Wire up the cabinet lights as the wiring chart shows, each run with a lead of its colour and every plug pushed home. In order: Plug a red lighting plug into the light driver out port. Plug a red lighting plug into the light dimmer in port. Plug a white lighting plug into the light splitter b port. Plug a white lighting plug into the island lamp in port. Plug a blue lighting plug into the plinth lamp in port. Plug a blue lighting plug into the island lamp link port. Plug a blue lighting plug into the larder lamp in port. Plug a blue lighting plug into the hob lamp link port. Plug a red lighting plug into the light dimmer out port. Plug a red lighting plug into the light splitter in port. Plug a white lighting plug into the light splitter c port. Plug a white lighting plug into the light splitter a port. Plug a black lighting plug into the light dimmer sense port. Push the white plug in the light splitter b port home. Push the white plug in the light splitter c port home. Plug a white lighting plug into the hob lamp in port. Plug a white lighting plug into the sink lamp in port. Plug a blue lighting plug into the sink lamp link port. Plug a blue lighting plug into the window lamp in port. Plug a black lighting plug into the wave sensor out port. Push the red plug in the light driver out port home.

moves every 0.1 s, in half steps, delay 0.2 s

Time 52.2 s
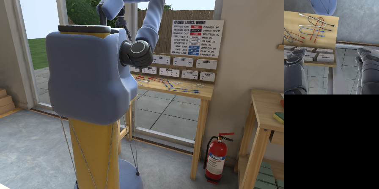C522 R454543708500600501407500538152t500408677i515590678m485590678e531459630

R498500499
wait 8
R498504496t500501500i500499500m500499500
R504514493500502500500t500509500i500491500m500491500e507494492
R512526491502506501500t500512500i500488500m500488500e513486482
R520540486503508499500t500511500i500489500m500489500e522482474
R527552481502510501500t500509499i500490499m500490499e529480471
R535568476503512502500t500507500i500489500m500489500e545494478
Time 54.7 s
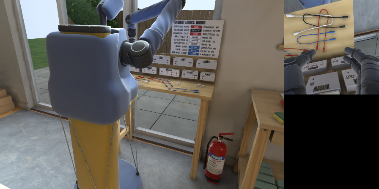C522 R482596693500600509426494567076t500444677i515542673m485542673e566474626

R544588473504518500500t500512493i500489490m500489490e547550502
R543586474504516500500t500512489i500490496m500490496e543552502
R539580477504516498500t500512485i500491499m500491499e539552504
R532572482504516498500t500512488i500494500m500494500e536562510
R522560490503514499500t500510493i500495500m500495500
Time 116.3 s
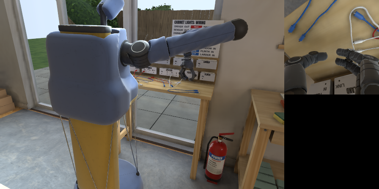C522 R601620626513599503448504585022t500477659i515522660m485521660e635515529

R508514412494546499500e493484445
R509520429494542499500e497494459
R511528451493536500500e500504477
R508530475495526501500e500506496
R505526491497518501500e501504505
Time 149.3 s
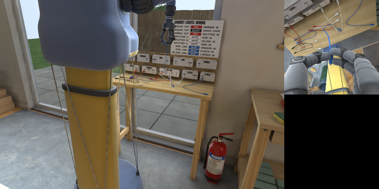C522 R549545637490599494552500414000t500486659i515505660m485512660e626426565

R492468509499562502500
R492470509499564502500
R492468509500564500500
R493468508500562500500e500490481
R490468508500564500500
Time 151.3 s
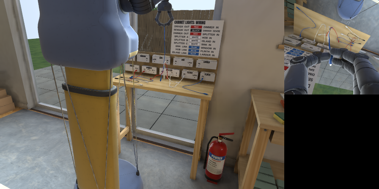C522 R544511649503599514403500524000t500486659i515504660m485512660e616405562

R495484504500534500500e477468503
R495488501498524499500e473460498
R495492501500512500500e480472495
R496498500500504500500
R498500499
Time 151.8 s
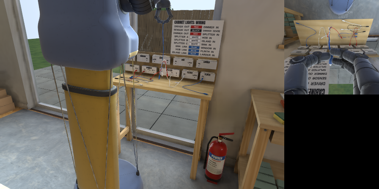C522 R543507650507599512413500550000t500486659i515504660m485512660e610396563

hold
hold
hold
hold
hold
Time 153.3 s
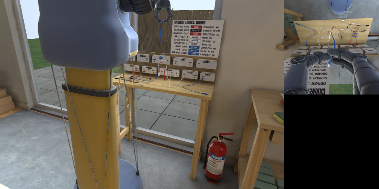C522 R544507650507599512413500550000t500489659i515499657m485512661e610396563

hold
hold
hold
hold
hold
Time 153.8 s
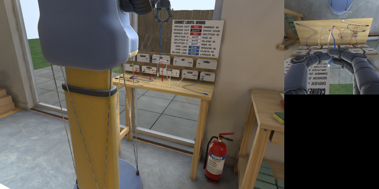C522 R544507650507599512413500550000t500489659i515499657m485512661e610396563

hold
hold
hold
hold
hold
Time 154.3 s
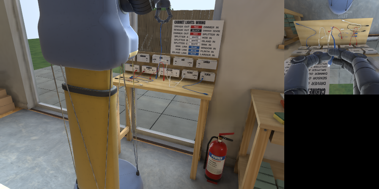C522 R544507650507599512413500550000t500489659i515499657m485512661e610396563

hold
hold
hold
hold
hold
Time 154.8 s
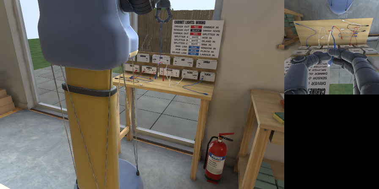C522 R544507650507599512413500550000t500489659i515499657m485512661e610396563

hold
hold
hold
hold
hold
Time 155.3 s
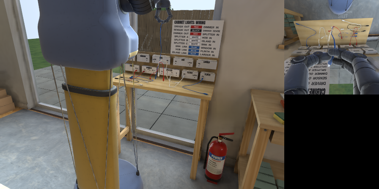C522 R544507650507599512413500550000t500489659i515499657m485512661e610396563

hold
hold
hold
hold
hold
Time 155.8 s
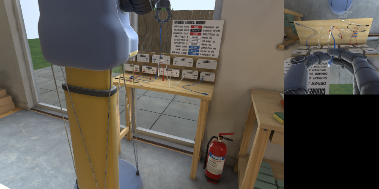C522 R544507650507599512413500550000t500489659i515499657m485512661e610396563

hold
R477446507
R465412512
R504488493e505500484
R547576475e543550479
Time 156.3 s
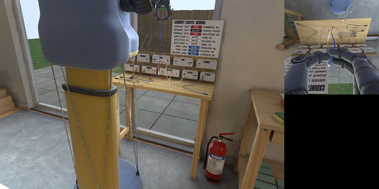C522 R540497652507599513413500550000t500489659i515499657m485512661e606392562

R516512493e512510488
R459408518e459446499
R475456504e484476495
R527560479e535542484
R514508492e512512488
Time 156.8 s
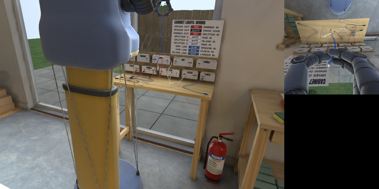C522 R542498650507599512413500550000t500489659i515499657m485512661e607391560

R465410516e461450500
R478456506e483476497
R526558480e534540485
R510508492e512510488
R463406515e459446499
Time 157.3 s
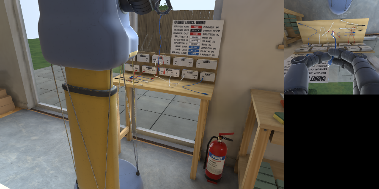C522 R546499649507599512413500550000t500489659i515499657m485512661e609393558

R478456506e483476497
R526558480e534540485
R511508493e511512490
R463408515e458448501
R478456506e483476497
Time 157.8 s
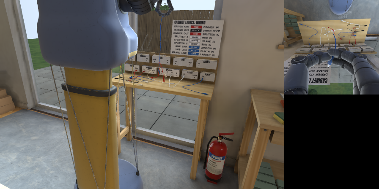C522 R545489650506599513413499550000t500489659i515499657m485512661e608392556

R528566480e539544486
R529562482
R492492502
R468464511
hold
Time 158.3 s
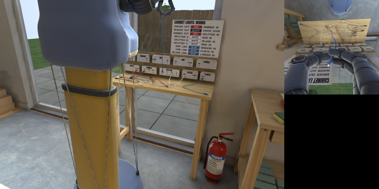C522 R546492650506599512413499550000t500489659i515499657m485512661e608391556

hold
hold
hold
hold
hold
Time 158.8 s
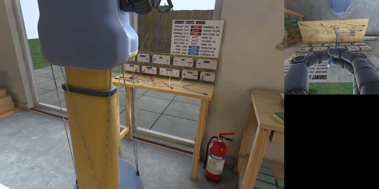C522 R544490650507599512413500550000t500489659i515499657m485512661e606389556

hold
hold
hold
hold
hold
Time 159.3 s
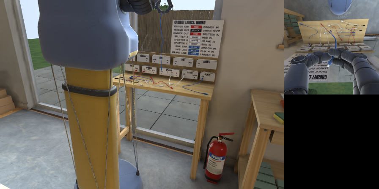C522 R543490650507599512413500550000t500489659i515499657m485512661e606389557

hold
hold
hold
hold
hold
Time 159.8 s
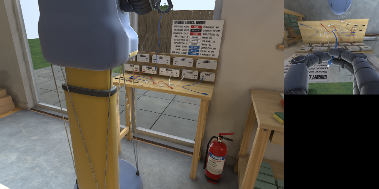C522 R543490650507599512413500550000t500489659i515499657m485512661e606389557

hold
hold
hold
hold
hold
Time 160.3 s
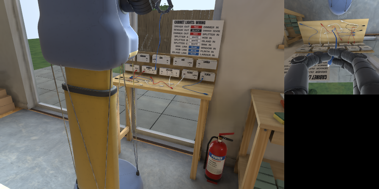C522 R543490650507599512413500550000t500489659i515499657m485512661e606389557

hold
hold
hold
hold
hold
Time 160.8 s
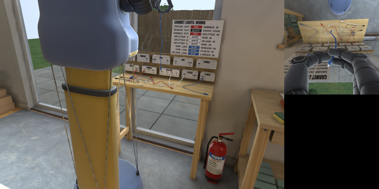C522 R543490650507599512413500550000t500489659i515499657m485512661e606389557

hold
hold
hold
hold
hold
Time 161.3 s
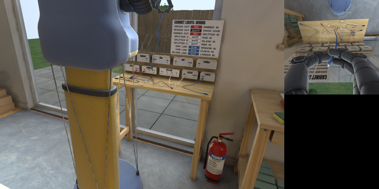C522 R543490650507599512413500550000t500489659i515499657m485512661e606389557

hold
hold
hold
hold
hold
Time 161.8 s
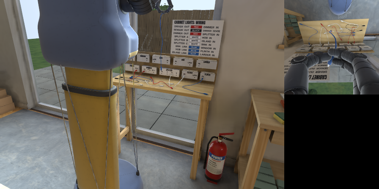C522 R543490650507599512413500550000t500489659i515499657m485512661e606389557

hold
hold
hold
hold
hold
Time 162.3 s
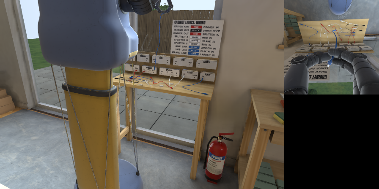C522 R543490650507599512413500550000t500489659i515499657m485512661e606389557

hold
hold
hold
hold
hold
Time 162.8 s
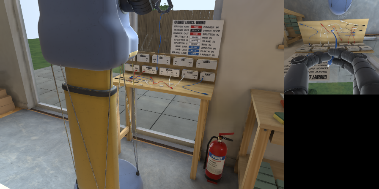C522 R543490650507599512413500550000t500489659i515499657m485512661e606389557

hold
hold
hold
hold
hold
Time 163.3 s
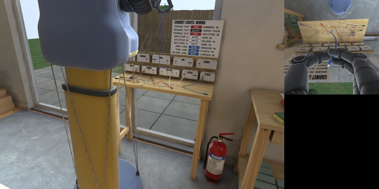C522 R543490650507599512413500550000t500489659i515499657m485512661e606389557

hold
hold
hold
hold
hold
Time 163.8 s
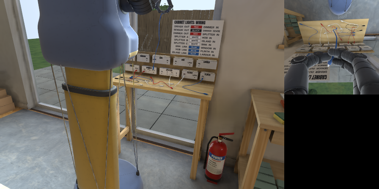C522 R543490650507599512413500550000t500489659i515499657m485512661e606389557

hold
hold
hold
hold
hold
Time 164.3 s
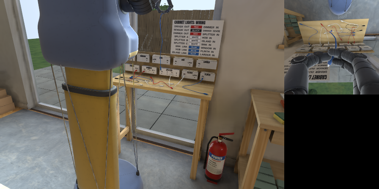C522 R543490650507599512413500550000t500489659i515499657m485512661e606389557

hold
hold
hold
hold
hold
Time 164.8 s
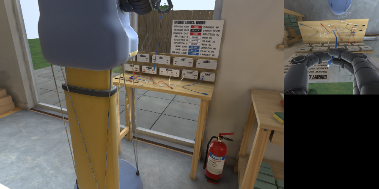C522 R543490650507599512413500550000t500489659i515499657m485512661e606389557

hold
hold
hold
hold
hold
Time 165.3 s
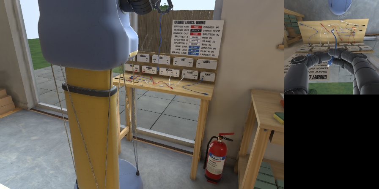C522 R543490650507599512413500550000t500489659i515499657m485512661e606389557

hold
hold
hold
hold
hold
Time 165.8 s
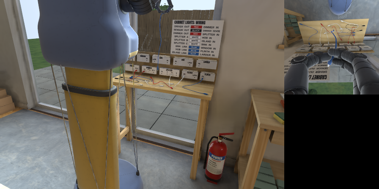C522 R543490650507599512413500550000t500489659i515499657m485512661e606389557

hold
hold
hold
hold
hold
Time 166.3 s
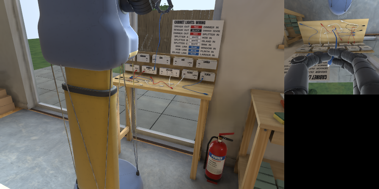C522 R543490650507599512413500550000t500489659i515499657m485512661e606389557

hold
hold
hold
hold
hold
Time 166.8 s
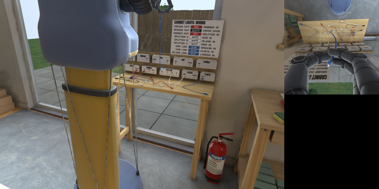C522 R543490650507599512413500550000t500489659i515499657m485512661e606389557

hold
hold
hold
hold
hold
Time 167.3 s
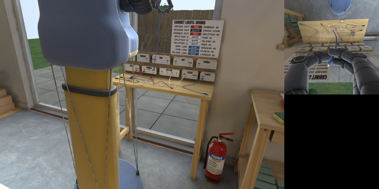C522 R543490650507599512413500550000t500489659i515499657m485512661e606389557

hold
hold
hold
hold
hold
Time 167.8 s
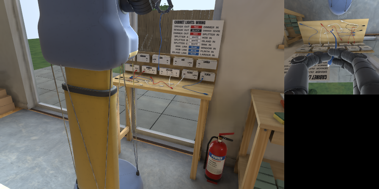C522 R543490650507599512413500550000t500489659i515499657m485512661e606389557

hold
hold
hold
hold
hold
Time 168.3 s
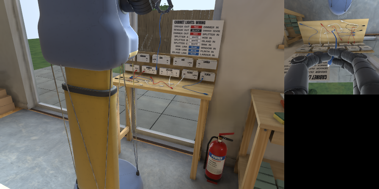C522 R543490650507599512413500550000t500489659i515499657m485512661e606389557

hold
hold
hold
hold
hold
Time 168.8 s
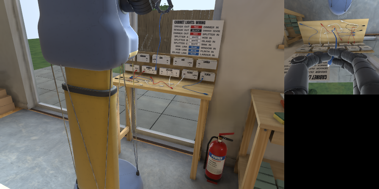C522 R543490650507599512413500550000t500489659i515499657m485512661e606389557

hold
hold
Rt500513491i500493496m500485491
hold
hold
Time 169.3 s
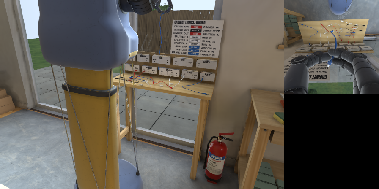C522 R543490650507599512413500550000t500489659i515499657m485512661e606389557

hold
hold
hold
hold
hold
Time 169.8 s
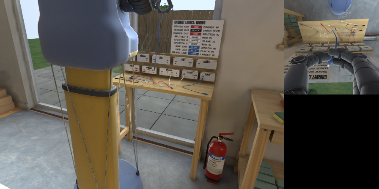C522 R543490650507599512413500550000t500489659i515499657m485512661e606389557

hold
hold
hold
hold
hold
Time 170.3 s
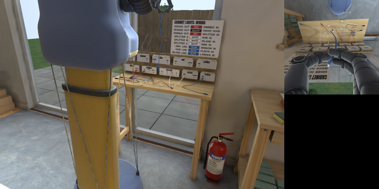C522 R543490650507599512413500550000t500489659i515499657m485512661e606389557

hold
hold
hold
hold
hold
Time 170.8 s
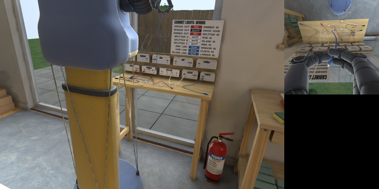C522 R543490650507599512413500550000t500489659i515499657m485512661e606389557

hold
hold
hold
hold
hold
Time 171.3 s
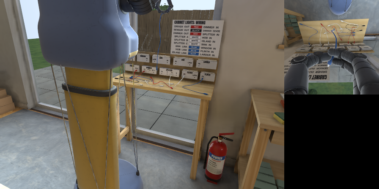C522 R543490650507599512413500550000t500489659i515499657m485512661e606389557

hold
hold
hold
hold
hold
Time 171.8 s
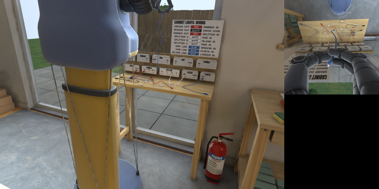C522 R543490650507599512413500550000t500489659i515499657m485512661e606389557

hold
hold
hold
hold
hold
